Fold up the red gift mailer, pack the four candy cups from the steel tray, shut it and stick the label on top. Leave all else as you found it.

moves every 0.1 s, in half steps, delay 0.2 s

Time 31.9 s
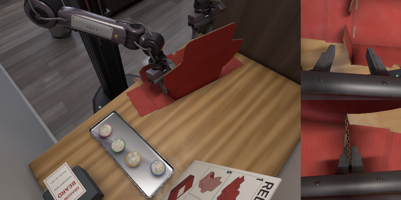C557 R512660362523594473425499434002e415579388 L552638413513597478413500451060e488578491

L500502500498500499500
R488516501504500511500 L502506495495500498500
R490516502506500511500 L507514490489500495500
R490514502506500511500 L513524482483500490500
R490514502506500511500 L518534475477500487500
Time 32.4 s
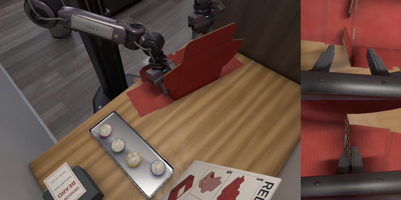C557 R512660362523594474425500434002e415579388 L553639412514596475413500451060e488578492

R490514502506500511500 L519540473475500487500
L516542479479500488500
L510546487488502492500
L504546491
L502540495498500499500
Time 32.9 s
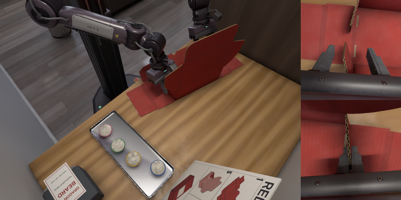C557 R512659362521595476425500434002e416579389 L558651406524587457413500451060e494576498

L500528496
L499520497
L502514496
L505508489
L506504481
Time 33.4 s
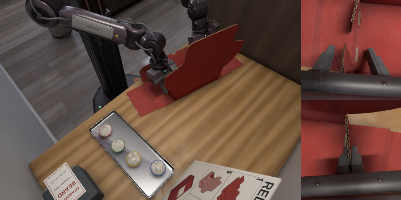C557 R512659362521595476425500434002e416579389 L558659405524587457413500451060e496577495

L510502478
L511506476
L512508475
L512510475
L512510475
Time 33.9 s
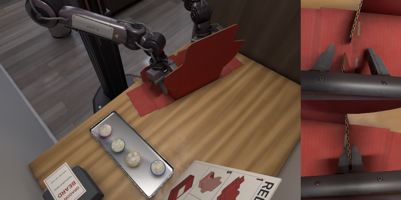C557 R512659362521595476425500434002e416579389 L561659399524587457413500451060e499578491

L509508480
hold
hold
hold
L497502501498498499460
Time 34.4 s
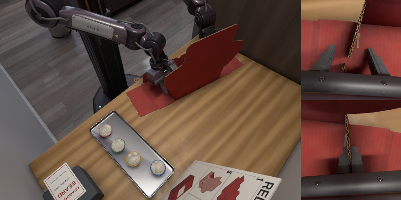C557 R512659362521595476425500434002e416579389 L564660394524587457413500451060e502578485

L497502503498498499460
L495502502500500500460
L493504501
L492504499498500499460
L488502497498500499463
L488504497
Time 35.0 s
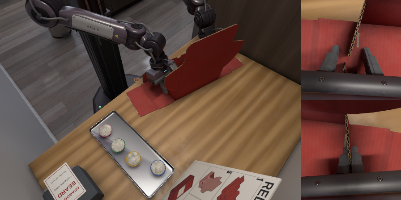C557 R512659362521595476425500434002e416579389 L564660394524587457413500451030e502578485

L488504497
hold
L495504502
L494504504500498500500
L493504506500496500500
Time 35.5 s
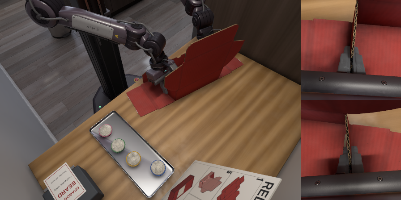C557 R512659362521595476425500434002e416579389 L562660393524587457413500451002e501579485

L486504511500492500500
R489514499502498510500 L479504517500488500500
L474504523500484500500
L469504525500482500500
L467504524500482500500
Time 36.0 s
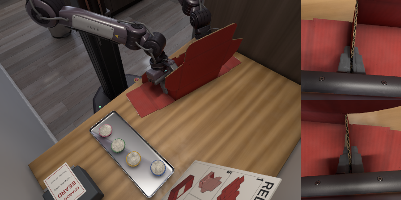C557 R512660362521595476425500434002e416579389 L560660395526587458415500447002e498578487

L468504523500482500500
L472504518500486500500
L478504514500488500500
L485508509
L491512505500496500500
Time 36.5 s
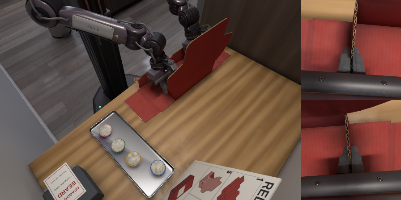C557 R512660363521595476425500433002e416579389 L553660401533587463425500434002e490578492

L492516503
L492520503
hold
hold
R500500500500500500500
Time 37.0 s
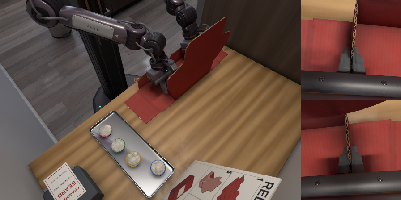C557 R512660362521595476425500433002e416579389 L551660402534587464427500432002e489577492

hold
R501500498
hold
R501500498500500500514
R501500498500500500511
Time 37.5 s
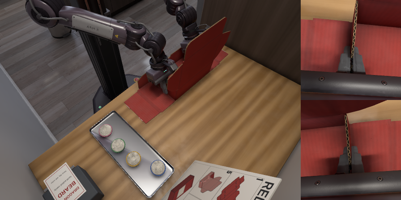C557 R512660363521595476425500433002e416579389 L551660402534587464427500432002e489578493

hold
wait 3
R497500501
hold
R495498502500500504500
R489490506503500508500
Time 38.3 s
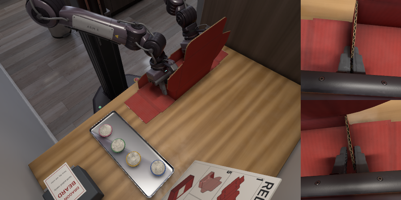C557 R512660362521595476425500433013e416579389 L551660402534587464427500432002e489577493

R484472510502500505500
R479442517
R467426524498500499500
R440440534497500497500
R419460542496498494500
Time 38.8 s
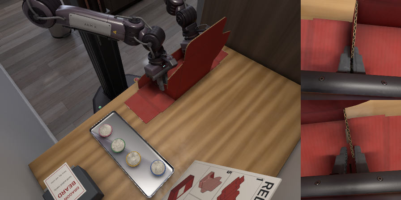C557 R509652365518596477425498433013e412579388 L551660402534587464427500432002e489577493

R411468545495498491500
R416482541494498493500
R431514530497498497500
R450542519
R471554506502500501500
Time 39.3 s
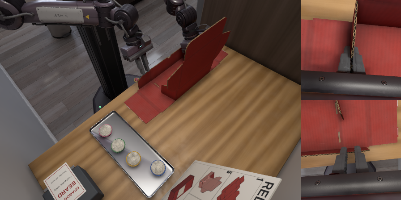C557 R488641375524594474426500432013e389574381 L551660402534587464427500432002e489578492

R491548496504500502500
R508526486
R517510477501500503500
R519506473501500503500
R518506475503500503500
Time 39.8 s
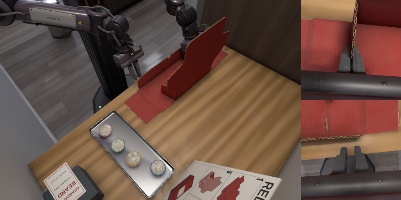C557 R482652376523594475427500432013e385574386 L551660402534587464427500432002e489577492

R522504475
R532502473504500502500
R541500477506500505500
R549498485506500505500
R555498499506500505500
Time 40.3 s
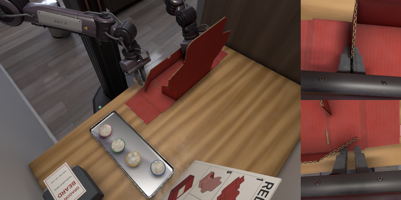C557 R488653369521595477427500432013e391576388 L551660402534587464427500431002e489578492

R555500510506500505500
R547500517506500505500
R539498525506500505500
R532498536506500507500
R527500543506500505500
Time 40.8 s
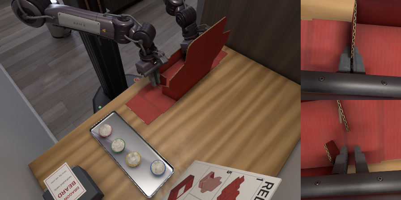C557 R503653370515598484427500432013e409579391 L551660402534587464428500431002e489577492

R517500541
R502494525
R490476484
R480460458
R472450456498500499500
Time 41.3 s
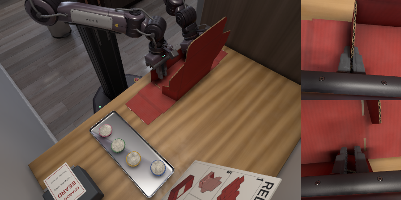C557 R508652378512598488427500432013e412580392 L551660402534587464428500431002e489578492

R466450478495500498500
R461460513490500493500
R463476534489500491500
R478492523
R494500508
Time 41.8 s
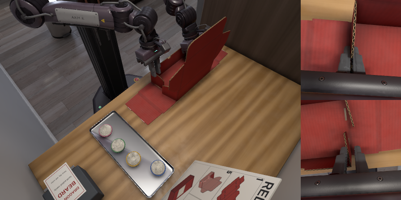C557 R500640373515597484427500432013e402579388 L551660402534587464428500431002e489578492

R500500500
hold
hold
hold
Re497496488
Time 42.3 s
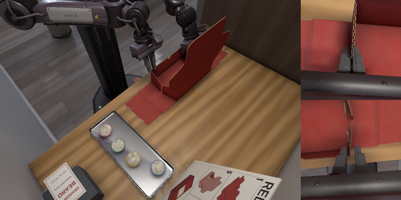C557 R497639376517597481427500432013e398578384 L551660402534587464428500431002e489578492

hold
Re499496484
R501500498500500500540
R500502476501498498540e496498494
R496504450499498497540e493500506
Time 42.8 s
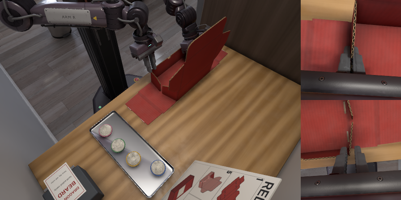C557 R497639375517597481427500432013e398577382 L551660402534587464428500431002e489577492

R491510428499498497540e488502517
R485516418501498494540
R475522416501498489540
R466528421501500487540
R463534426501500487540
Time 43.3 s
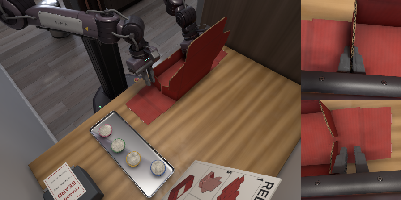C557 R495642358522596481428503431013e396577384 L551660402534587464428500431002e489577492

R466540434501500487540
R474544455501500492533
R485542480
R494536493497500503500
R498530499493502506500
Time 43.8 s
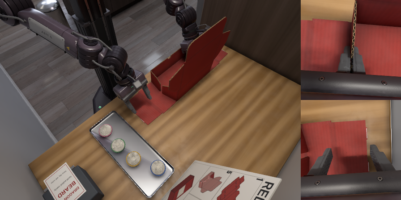C557 R487653342531594483429511431075e392577388 L551660402534587464428500431002e489577492

R499522502
R501518503
R503514503
R505510504
R506506507
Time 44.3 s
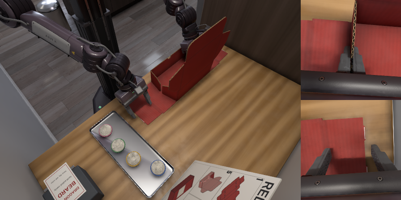C557 R486660341528594480428507431075e393577386 L551660402534587464428500431002e489577492

R509504509
R512504512
R515502516
R511498514
R507490508503498497500
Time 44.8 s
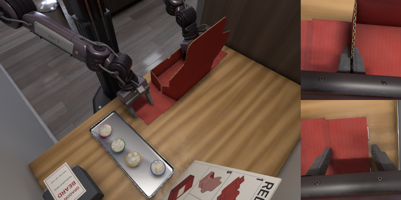C557 R488661343528594479428506431075e394577385 L551660402534587464428500431002e489577492

R507478508504498495500
R508468510505500494500
R513460515506500492500
R520456520509498491500
R527456528509498491500e503502517
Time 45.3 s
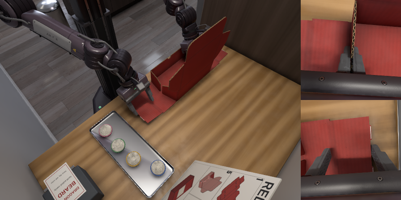C557 R488656343530594481428509431076e394577387 L551660402534587464428500431002e489577492

R532458532508498493500
R538468537508498493500 L494520504
R536480536505500494500
R520500520498500495500
R500522500493500497500
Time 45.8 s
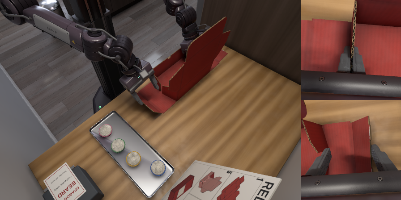C557 R495645350535593487429517432075e395577391 L551660402534587464428500431002e489577492

R492538494490500498500
R494544499490500498500
R501540507493500497500
R508532512497502497500
R513520515499502497500
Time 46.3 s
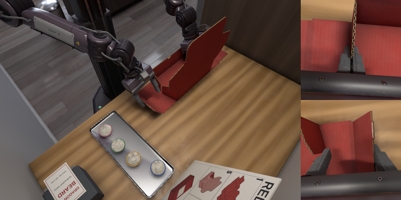C557 R495653350537591479429513431075e393577387 L551660402534587464428500431002e489577492

R515510516
R517508521
R520508524
R516508523
R511506518
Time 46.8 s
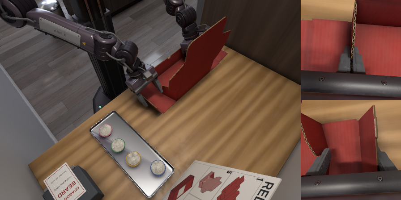C557 R498656353538590478429513431075e395577387 L551660402534587464428500431002e489577492

R508500517499500502500
R508484510494500504500
R509478513493500506500
R511474518494500508500
R514470522
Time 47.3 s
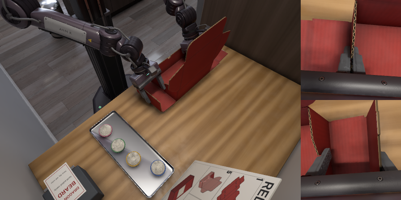C557 R501655356535590475428509431075e397578387 L551660402534587464428500431002e489577492

R519466526504498502500
R526460529512498497500
R536456532519498491500
R542460534523498488500
R547464532526496487500
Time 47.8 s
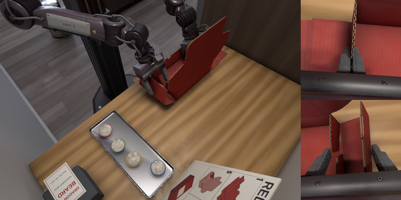C557 R505644361533592479428511431076e400578388 L551660402534587464427500431002e489577492

R543474531525496483500
R536480527524498480500e531502562
R526486525523498480500e526498554
R520490520521500479500
R516498518519500482500
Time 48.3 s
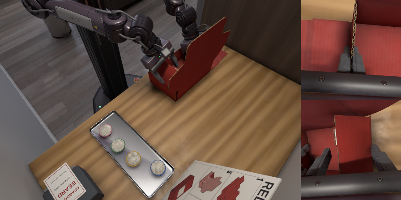C557 R515637368545589498432533434075e407579402 L551660402534587464428500431002e489577492

R516502518516500485500
R514504517511500490500
hold
R510506516503498497500
hold
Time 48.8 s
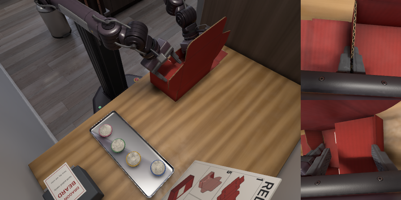C557 R517636370556583508436548440076e412578411 L551660402534587464427500431002e489577492

hold
hold
R507510514503498497460
R503512512503498497460
R499514508502500501460
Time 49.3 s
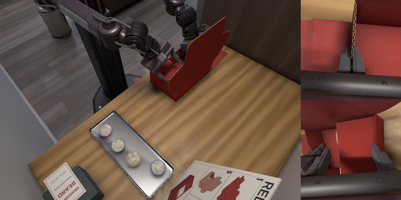C557 R517636370556583507437548439076e412578411 L551660402534587464427500431002e489577492

R493518501500500504500
R489516499493498510460
R493512501488498517460
R494510499482500520460
R493508497478500523500
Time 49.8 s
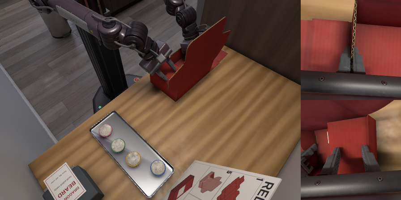C557 R514638368550586502434540436033e409579409 L551660402534587464427500431002e489577492

R491506491477500527500
R489504491477500527500
R489504491475500526500
R489504491475500526500
R491502491478500525500
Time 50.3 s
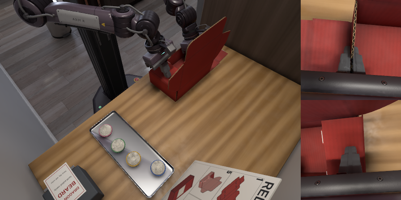C557 R512640367527594481428506431000e408579385 L551660402534587464428500431002e489577492

R492502494478500523500
R495502496487500514500
R496502498496500505500
hold
hold
